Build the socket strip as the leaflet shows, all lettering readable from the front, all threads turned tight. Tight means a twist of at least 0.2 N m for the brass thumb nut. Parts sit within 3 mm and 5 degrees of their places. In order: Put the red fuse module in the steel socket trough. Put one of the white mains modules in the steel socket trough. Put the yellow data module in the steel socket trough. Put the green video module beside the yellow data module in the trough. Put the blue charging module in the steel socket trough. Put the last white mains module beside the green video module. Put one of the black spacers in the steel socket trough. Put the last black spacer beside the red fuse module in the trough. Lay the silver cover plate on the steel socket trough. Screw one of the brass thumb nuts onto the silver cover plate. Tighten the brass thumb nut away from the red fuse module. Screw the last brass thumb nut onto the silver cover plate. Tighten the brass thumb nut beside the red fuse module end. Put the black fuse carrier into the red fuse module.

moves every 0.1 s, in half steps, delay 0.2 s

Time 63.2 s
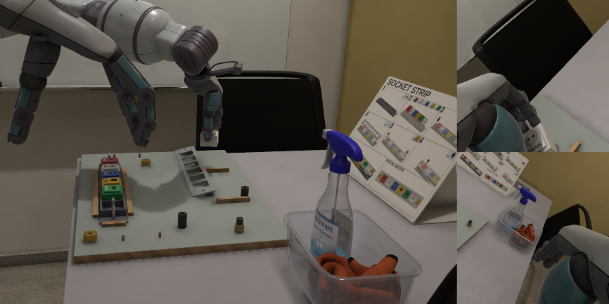C518 R456542399500600501597499524119t521486652i530630654m506630655e396545299 L489587563502600502481502402039t522472653i533413654m509413654e378515586

L437502409498550501500e460490530
L437504409497550503500e463494527
L440500410497548503500e471496521
L440504410498548501500e474498519
L440502410498550501500e475500517
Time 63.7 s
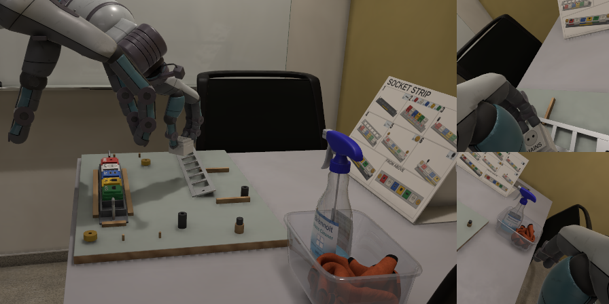C518 R456542400500600501597500524119t521486652i530630654m506630655e395545298 L472587539501600501441502419039t522472653i533413654m509413654e368513593

L437502409498550501500e478500515
L438500411498550501500e483500511
L440500410498548501500e491498505
L440504410497544503500e495500504
L443508413497540503500t500483497i500507499e505502496
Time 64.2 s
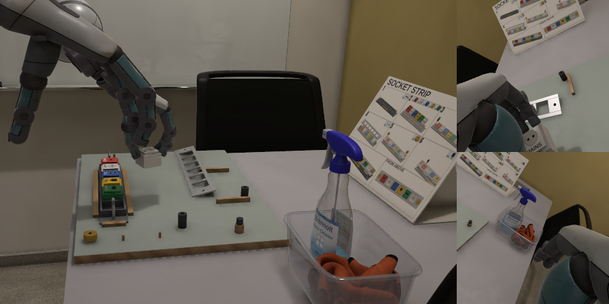C518 R456542400500600501597500524119t521486652i530630654m506630655e396545299 L456588516502600502412502453039t522472653i533413654m509413654e364512595

L452524428498528501500e515504490
L465540446498514501500
L482548471
L495544491
L500526500
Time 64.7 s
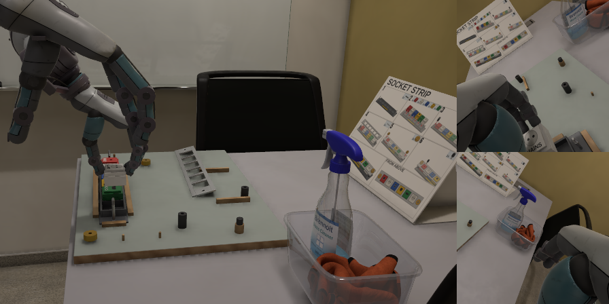C518 R456542399500600501597500524119t521486652i530630654m506630655e395545299 L444592498501600501403501476039t521472653i534413655m509413654e367513594

hold
hold
hold
L502500499
L502502499500502500500
